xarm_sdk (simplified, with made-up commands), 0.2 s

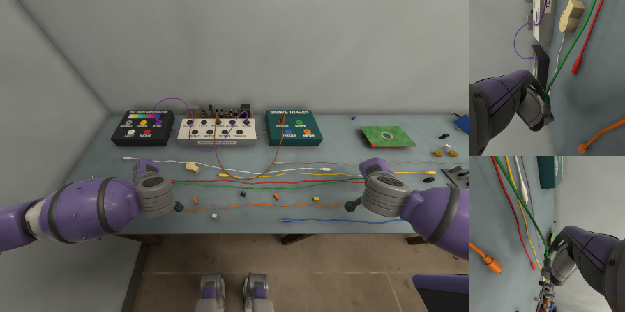R 380 -471 864, 0 -79 -61, 100 0 0, 0, tips 18 38 105, 18 61 107, 6 45 63, -10 41 57. L 377 314 864, 0 79 -62, -100 -1 0, 1, tips 18 -35 106, 19 -57 108, 7 -45 63, -10 -43 56. Base. Head 0 55. Camera 150 0 1325, 57 0 -82, 0 -100 0
right.set_servo_cartesian([379.7, -470.9, 864.4, 180.0, 52.1, 89.8])
right.set_gripper_position(0)
right.move_thumb(17.7, 38.1, 105.0)
right.move_index(18.1, 60.6, 107.3)
right.move_middle(6.5, 44.8, 62.8)
right.move_ring(-9.8, 41.5, 56.8)
left.set_servo_cartesian([377.4, 313.6, 864.0, -179.9, 51.8, -89.6])
left.set_gripper_position(11)
left.move_thumb(17.9, -34.8, 106.0)
left.move_index(18.6, -57.0, 108.0)
left.move_middle(6.7, -45.0, 62.7)
left.move_ring(-10.0, -43.4, 56.0)
base.move(0.0, 0.0, 0.0)
head.move(0.1, 55.0)

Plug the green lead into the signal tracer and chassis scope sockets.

right.set_servo_cartesian([380.6, -470.6, 893.3, 180.2, 52.2, 89.8])
right.set_gripper_position(1)
right.move_thumb(18.7, 45.1, 100.9)
right.move_index(19.0, 53.4, 103.8)
right.move_middle(6.5, 44.8, 62.7)
right.move_ring(-9.8, 42.4, 56.0)
left.set_servo_cartesian([379.0, 312.6, 892.7, -180.0, 52.0, -89.6])
left.set_gripper_position(0)
left.move_thumb(18.5, -38.6, 104.6)
left.move_index(19.4, -52.6, 105.7)
left.move_middle(6.7, -44.5, 62.9)
left.move_ring(-10.0, -43.5, 56.0)
base.move(0.0, -0.1, 0.0)
